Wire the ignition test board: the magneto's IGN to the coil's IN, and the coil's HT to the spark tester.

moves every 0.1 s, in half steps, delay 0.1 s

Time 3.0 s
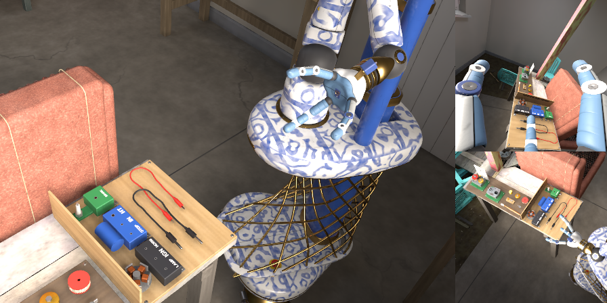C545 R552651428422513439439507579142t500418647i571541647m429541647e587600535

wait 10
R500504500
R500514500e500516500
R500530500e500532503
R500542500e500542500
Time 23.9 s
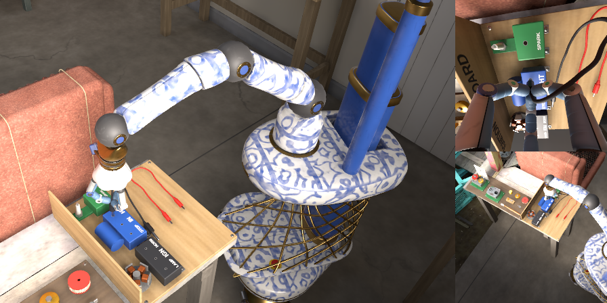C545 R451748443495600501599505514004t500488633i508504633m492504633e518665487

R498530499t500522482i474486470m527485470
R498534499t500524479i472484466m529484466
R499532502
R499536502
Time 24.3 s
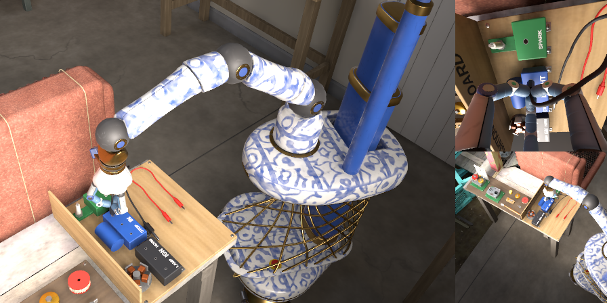C545 R451751442494600501599506514003t500489632i508504632m491505632e518666486

R499540502
R499534502
hold
hold
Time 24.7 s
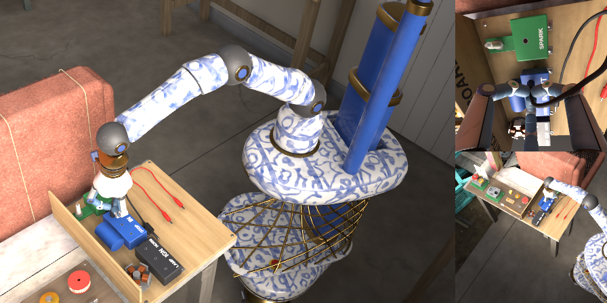C545 R451753442494600501599506514003t500490632i508504632m491505632e517667486

hold
hold
R498528503
R498532503
R498536503
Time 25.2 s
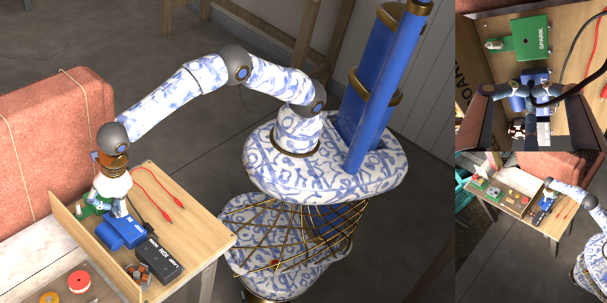C545 R451754442494600501599506514003t500490632i508504632m491505632e517667486

R498538503
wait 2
R498522503
R498508503
R498502503
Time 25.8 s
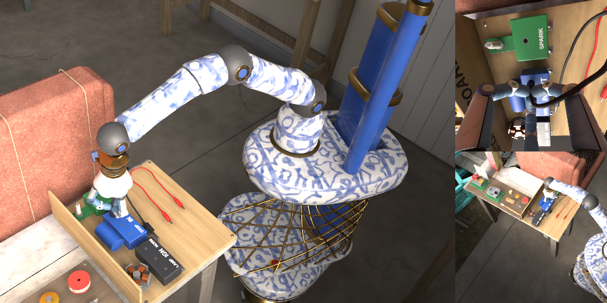C545 R451754442494600501599506514003t500490632i508504632m491505631e517667486

R498498503
R498498503
Rt500523478i471483465m530483465
hold
hold
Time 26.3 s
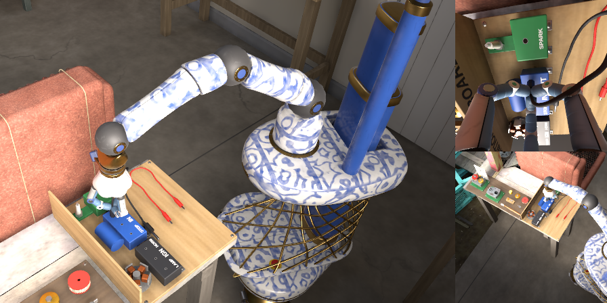C545 R451753442495600502599505514003t500490633i507504633m492505633e517667486

R498498503t500521481i474485469m527484469
Rt500509490i487493485m514492485
Rt500492498i506503497m495503497
Rt500486500i514508500m487507500
Rt500484502i516509501m485509501
Rt500492501i511506502m489506502
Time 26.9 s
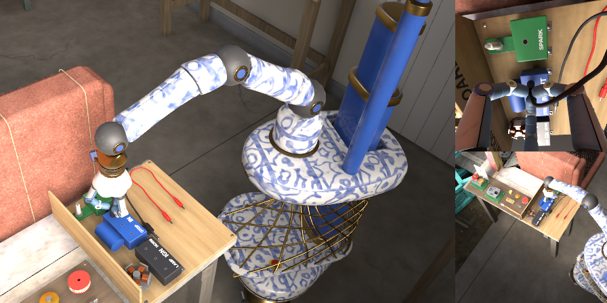C545 R451753442495600502599505514013t500483631i512507630m488507630e517667486

Rt500498500i504502501m496502501
hold
Ri499500500m501500500
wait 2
R500498500
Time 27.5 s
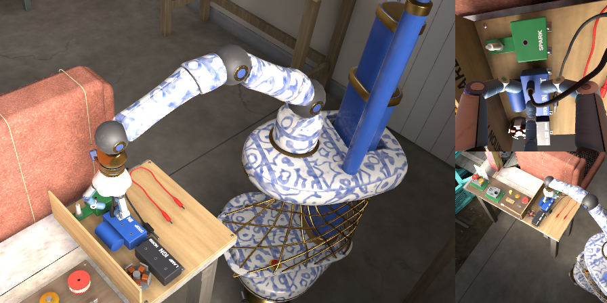C545 R451753442495600502599505514033t500475632i521512632m478513633e517667486

R503494500
R504492498
R508488496
R512486494
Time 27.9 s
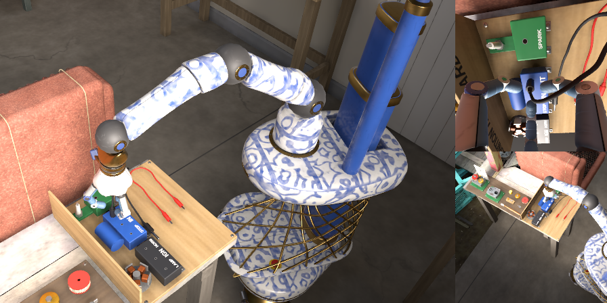C545 R452752442495600502599505514033t500475632i521512632m479513633e518667486

R523486489500502500500
R533486484498506499500
R540482482494514498500
R547480482492520497500e533466499
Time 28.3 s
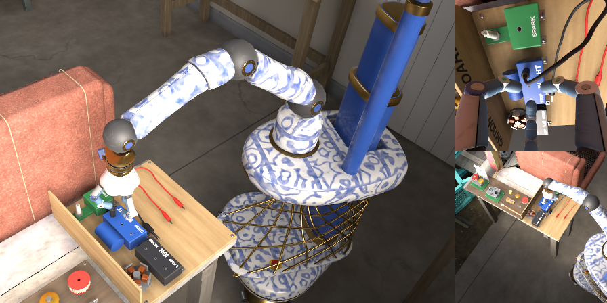C545 R457748439495600500599505510033t500475632i521512632m479513633e521663486

R554474487491524496500
R554466497491526496500
R555464512492526494500
R556470525492526494500
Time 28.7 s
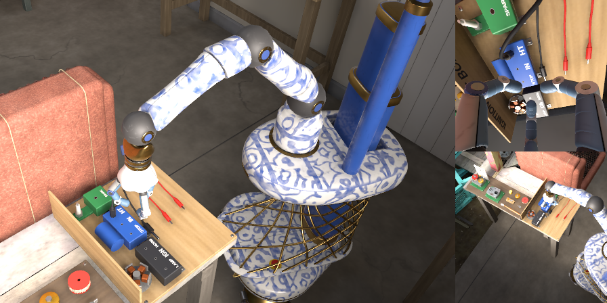C545 R469742437497600494600503492033t500475632i521512632m479513632e529654488

R554488534490526493500
R549514538490526493500
R538536530493526493500
R526548521493526493500
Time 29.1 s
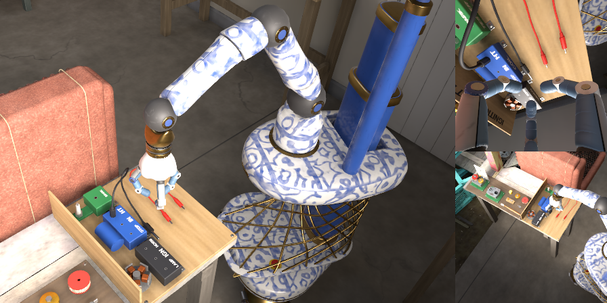C545 R480742444499599488596498472033t500475632i521512632m479513632e537645495

R515544513493522493500
R509532509495516494500
R505520503497508498500
hold
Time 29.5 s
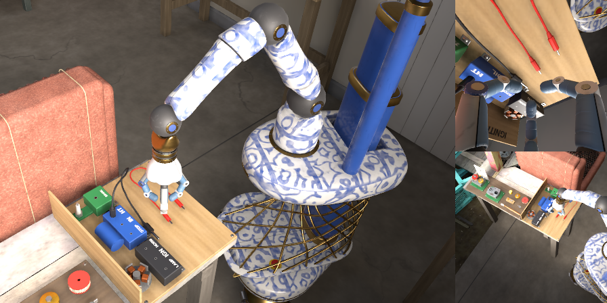C545 R483751446501599483591492459033t500475632i521512632m479513632e537644497

hold
hold
R500512503t500501500i499499500m501499500
R500526507500498500500t500506497i492495495m508495495
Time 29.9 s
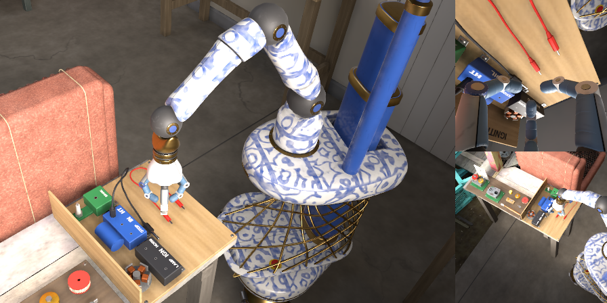C545 R484751446501599483591492458033t500475632i521512632m479513632e537644497

R499544509501496498500t500502500i499499500m502499500
R499556512503494500500t500504499i495497498m505497498
R499554512502494501500t500512494i485491490m515491490
R500544507t500500501i499500500m501500500
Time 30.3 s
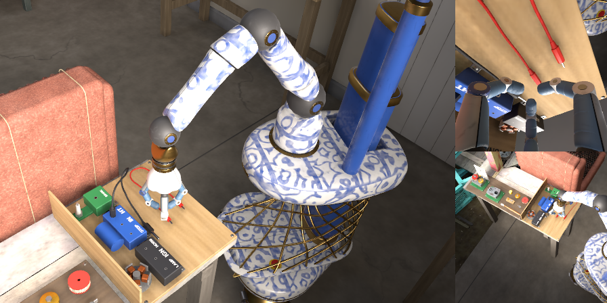C545 R483762448502599484592492462021t500480631i516509630m484509630e532648496

R499534504i505503504m495503504
R499526502
R502518501
R500510500
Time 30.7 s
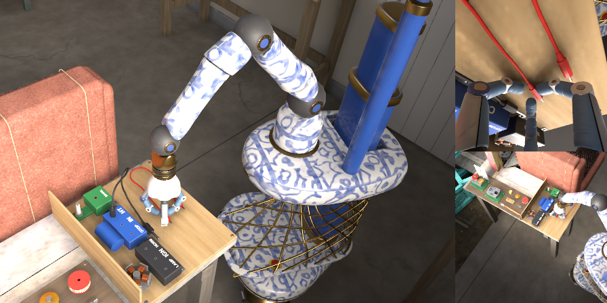C545 R483769449502599484592492462023t500479632i517510632m483510632e529651495

R500504500
Rt500500501
R501504498i501500501
Ri502500502
Rt500502501i499499501m502499500
Rt500504501i497498501m504498500
Rt500504501
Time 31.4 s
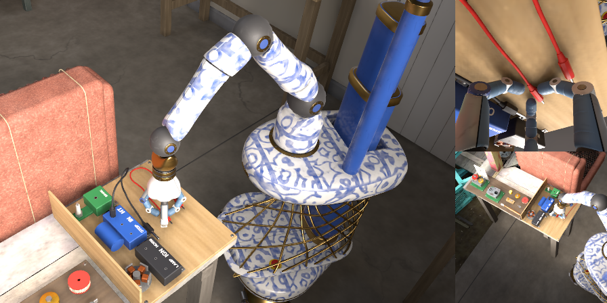C545 R483769449502599484592492462023t500480632i517510632m483510632e528651494

Rt500504501i497498501m504497500
Rt500503501i497498501m504497500
Rt500503501i501500501m499500500
Rt500499500i499499500m502500499
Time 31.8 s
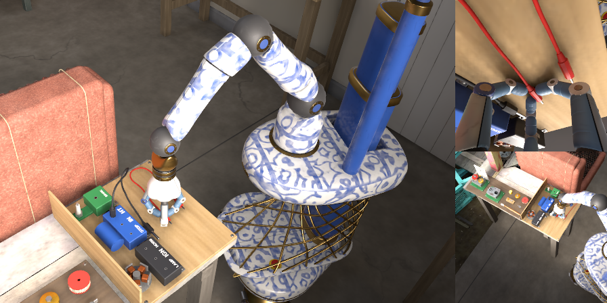C545 R483769449502599484592492462014t500486632i514508632m487507633e528651494

Rt500501498i496497497m504499497
Rt500502497i493496496m508497495
Rt500503498
R500502500i494497497m505498497
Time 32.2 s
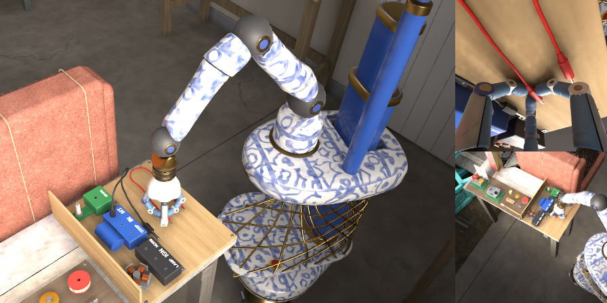C545 R483769449502599484592492462012t500486631i513508631m488506631e528651494

R500498500
R500492500m505500498
R500480500502498504500i494496497e519488494
R498466499503496510500t500501500i496497498m503502499
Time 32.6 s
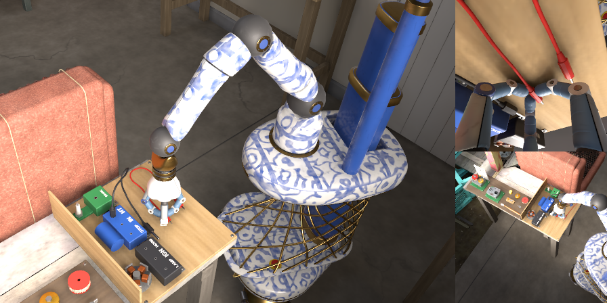C545 R483769449502599484592492462011t500487631i513508631m489505631e528651494

R496450495507496517500
R493440495513496524500
R489434492515494528500t500501499
R483434490515492530500
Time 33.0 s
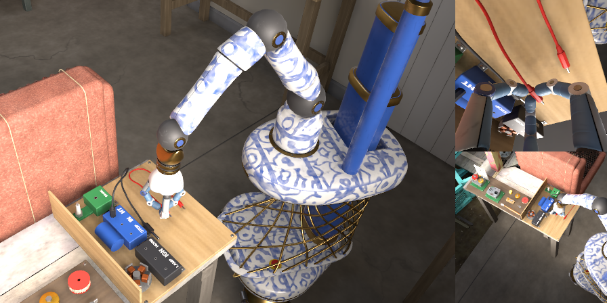C545 R482759448491599489594505465011t500487631i513508631m489505631e538645493

R479440488517492532500i495496497m504501499
R476444485517492532500t500502498i494495496m505501498
R473454486517494532500
R470462486518494533500
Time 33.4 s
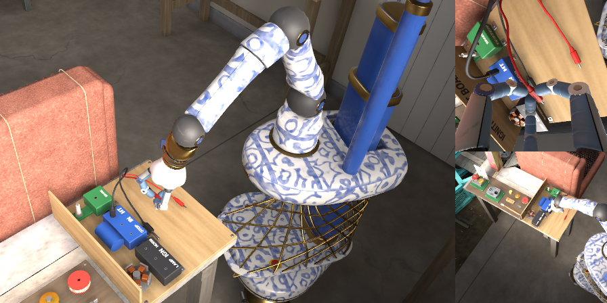C545 R477746446469595499592530473011t500487631i513507631m489505631e549641490

R470478483520494531500
R467490481520494531500t500502499
R466500483520494531500
R466502483520494531500
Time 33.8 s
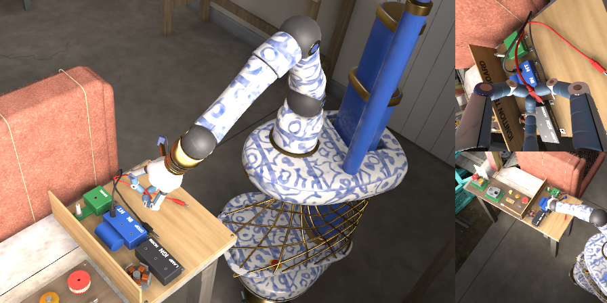C545 R470740443448585510583553482011t500487630i514507631m489505631e554643482

R467506481520494531500
R466512483520494531500i493495495
R467518484520494531500
R470524483520496531500e527566424
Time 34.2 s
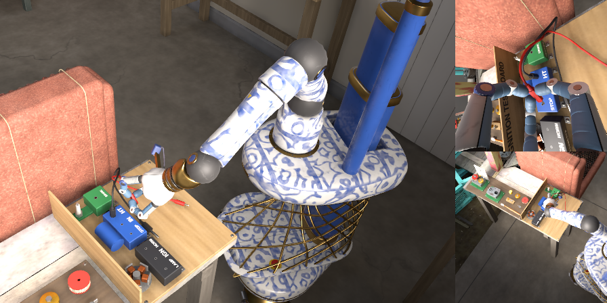C545 R462741440430569518570571495011t500487631i514507631m489505631e557651470

R473528486521496530500m505502498
R478528487519496526500
R483528493515498520500
R491528496512498518500t500501500i494496496m504502498
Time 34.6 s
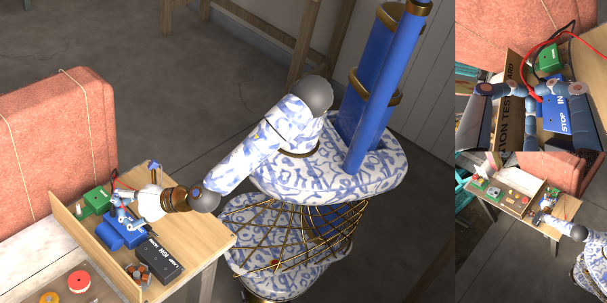C545 R455746437417551525554584508010t500487631i514507631m489505631e562664455

R495520497506498512500t500500501m503503499
R498512499505498506500i495496496m502503499
hold
R500502500t500500499
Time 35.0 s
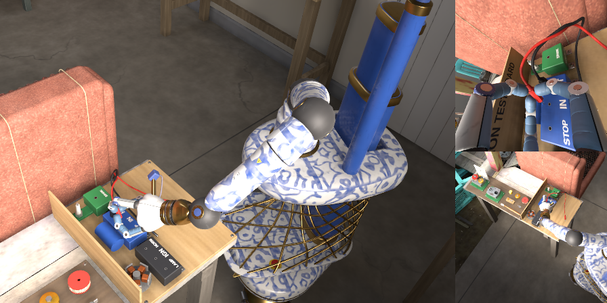C545 R453750436413541527546588514011t500487632i514507631m489506631e564673449

hold
hold
R500504503498500503500
R502508504497500508500
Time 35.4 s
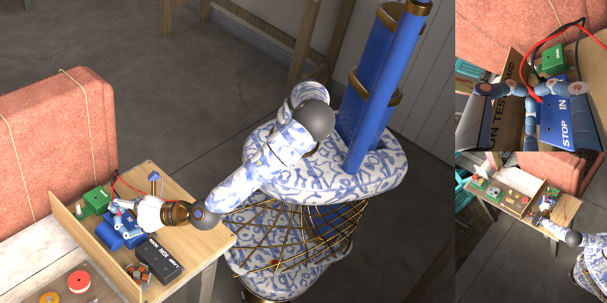C545 R453750436413541527546588515012t500486631i514507631m489506631e564674449

R503510502497500510500
R503510502497502510500
R502510504
R502510501499500502500
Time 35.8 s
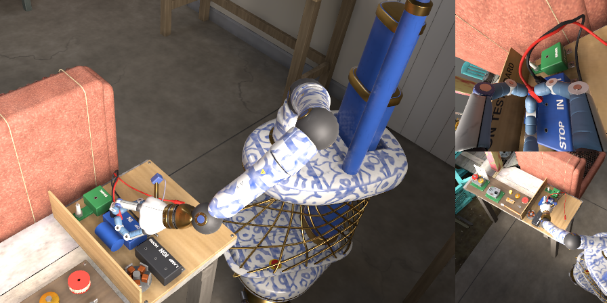C545 R454752437410536527540591513012t500486631i514507631m489506631e567678446

R500510500
R500508500
Rt500501499i494497496m503502499
R500506500t500502499i493497496
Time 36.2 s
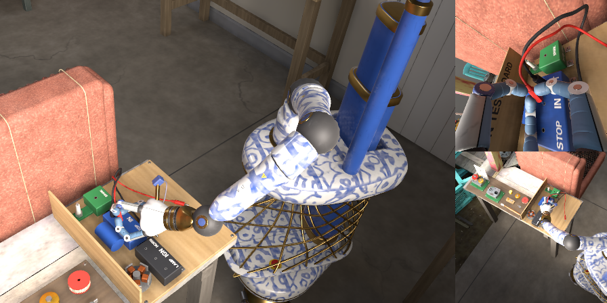C545 R454753437410535526539591512011t500486631i514506631m489505631e568679446

R500506500502500501500t500503499i492496496m504502499
hold
Ri493497496m504503499
hold
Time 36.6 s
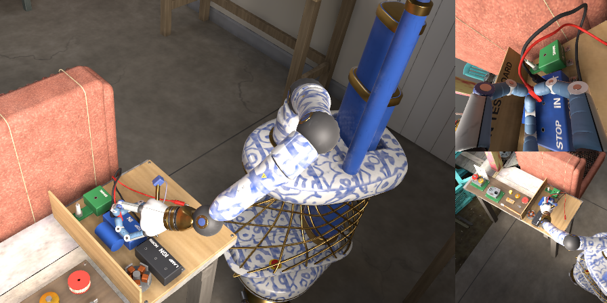C545 R454753437410535526539591511011t500486631i514506631m489504631e568679446

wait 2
Ri492497495
Ri493497496
Ri493497495
Ri492497495
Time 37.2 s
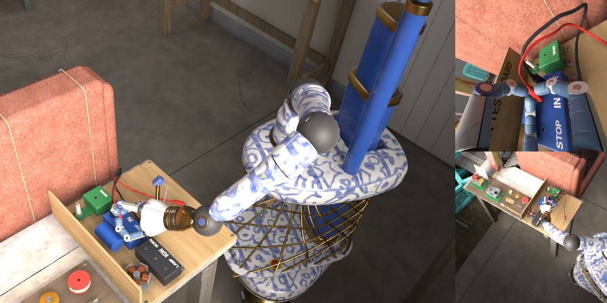C545 R454753437410535526539591511011t500486631i514506631m489505631e568679446

hold
hold
hold
hold
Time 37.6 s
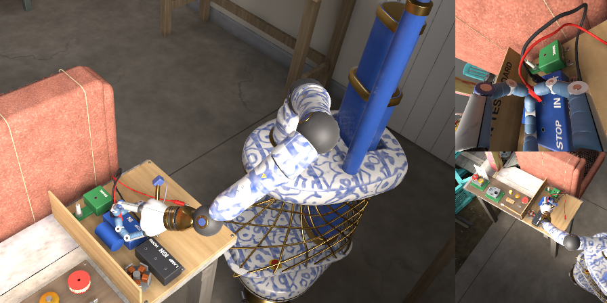C545 R454753437410535526539591511011t500487631i514506631m489505631e568679446

hold
hold
hold
R502504497506498495500
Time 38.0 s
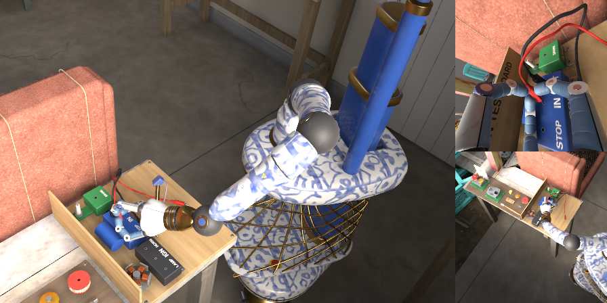C545 R454753437410535526539591511010t500487631i514506631m489505631e568679446

R506504495510496485500t500505497i487494491m508501496
R507504493512494477500t500509494i483492486m514498491
R510506490512494469500t500510493i482492485m514498490
R509506491507496466500m514499490
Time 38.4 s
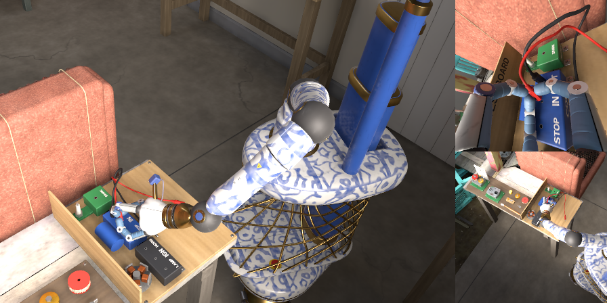C545 R455754436414545526550585518009t500488630i514506631m490503631e564675449

R507508493503496465500t501508495i483492487m513501491
R503510495497498466500i483491486m512503492
R502508497493498468500t501506498
R501510498
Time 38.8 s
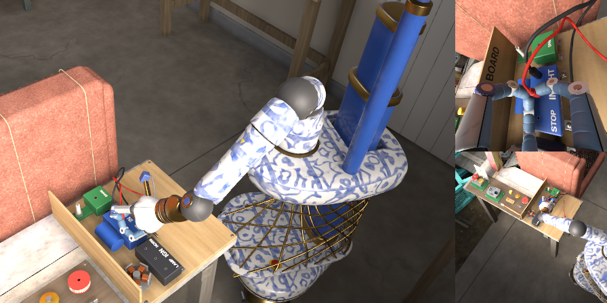C545 R456755435427563525568571520007t500489628i514507631m492500630e554666457

R501512498498500496500m512505493
hold
Rt501505498m511507494
hold
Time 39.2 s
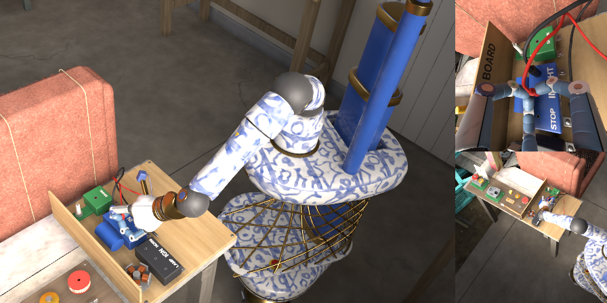C545 R456756435429567524571568519007t500490629i516506631m492500629e551664459

R501508498
R501508498500500497500t500503499i485493490m507502496
R500506500497500488500t500501500i494497497m503502499
R500504500492500477500t500499500i500500501m499500500
R499498502489500470500t500499500i500501500m499501500
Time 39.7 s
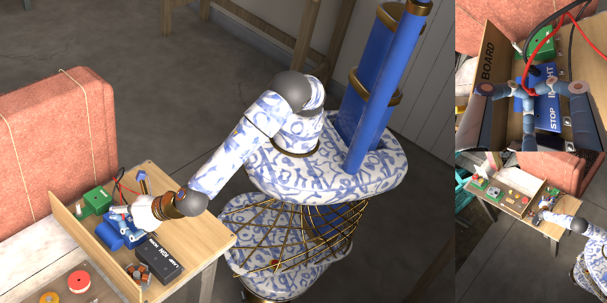C545 R457756435432569523573566518008t500489629i516505631m492500629e549663461

R498494503488500465500t500499500i501502500m498501500
R498490503488500462500t500498500i501502500m498502500
R498486503485500462500i502501500m498502500
R499484502487498463500i501500500
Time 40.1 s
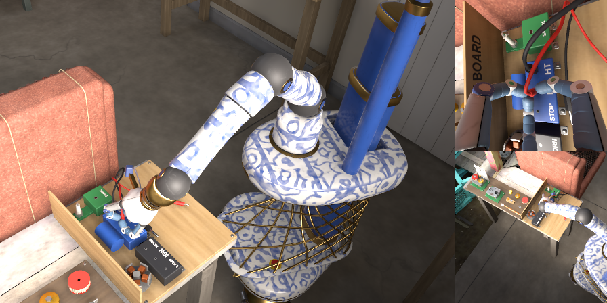C545 R457755435451585518587547514012t500486629i517507631m490501629e538660471

R499484502487498463500i499499500
R498486503486500461500t500499501i498500500m496503501
R498488503486500461500t500497502i498501501m495505502
R499488502487500466500t500497503i499502501m496506503
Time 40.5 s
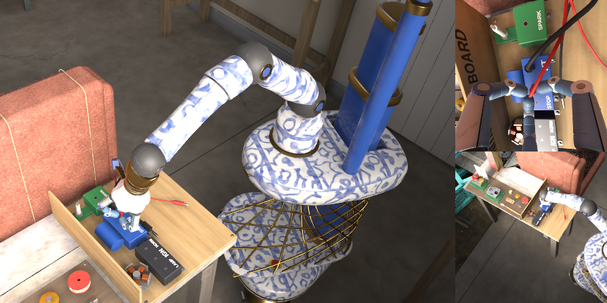C545 R458753435475597509597524510014t500485629i517507631m488503630e528660480

R499490502490500473500t500497502i500502501
R499494502494500484500m499503501
hold
hold
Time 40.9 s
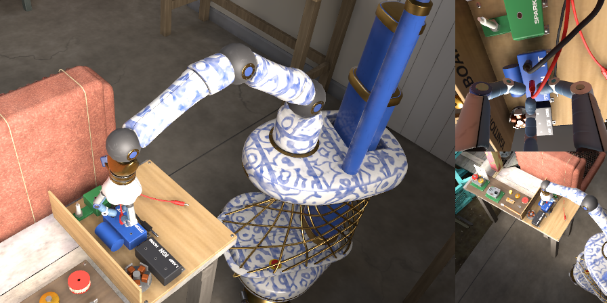C545 R458751435494600502599505509020t500482632i516509632m484508632e520665484

hold
R499500502t500503500i497499500m502499500
R499500504t500505500i496498500m504498500
R499500504i496498500
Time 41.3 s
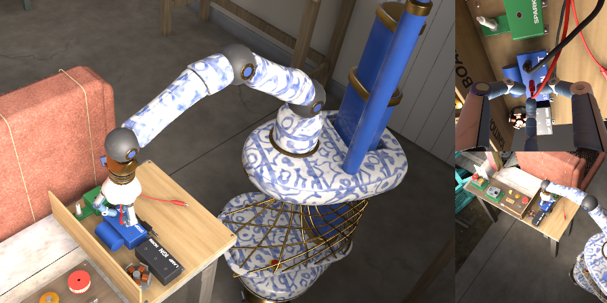C545 R458751435495600502599505509019t500483632i515509633m485509632e520665484

Rt500504500i496498500m504498500
Rt500504501i496498500m504498500
Ri496498500m504498500
Rt500504500i496498500m504497500
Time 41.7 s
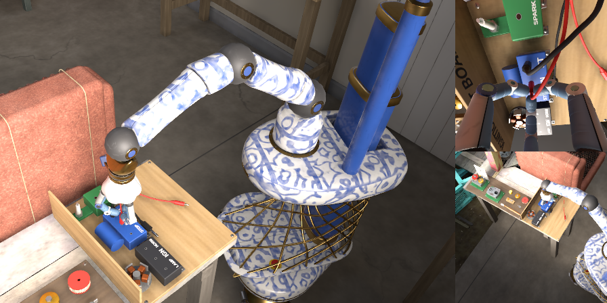C545 R458751435495600502599505509008t500489633i511506633m489506632e520665485

Rt500505500i496497500m504497500
R500504500t500505500i499500500m500499500
R500508500t500505497i493496495m507496495
R500516500t500514488i480488482m520489482
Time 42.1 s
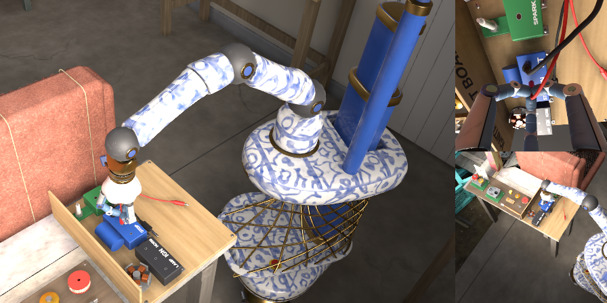C545 R458751435495600501599505509003t500492633i509506633m491505633e520665485

R501520498t500521480i472483468m528484468
R501526498t500523477i470482464m530482464
R501530498
R500528500
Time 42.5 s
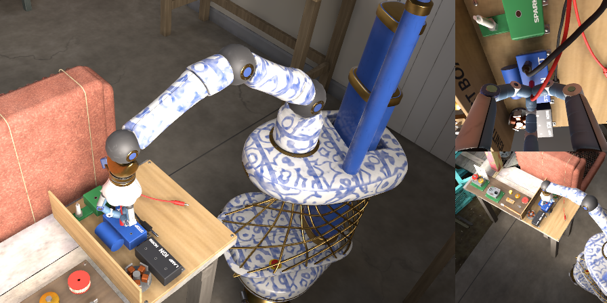C545 R458753435494600501599506509002t500493632i508505632m491505633e520666484

R502528501
Rt500523478
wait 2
R502516501
R502504501
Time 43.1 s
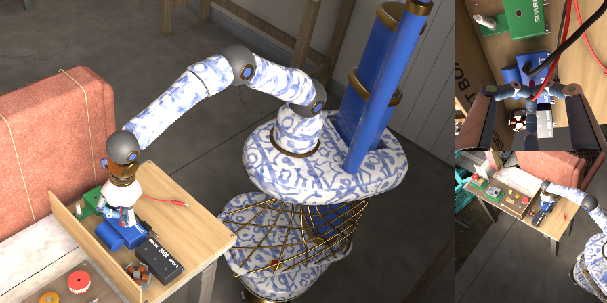C545 R458753435494600501599506509002t500492632i508505632m491505633e520666484

R502498501
R502496501
Rt500523478i471483465m529483465
Rt500520481i474485471m527485471
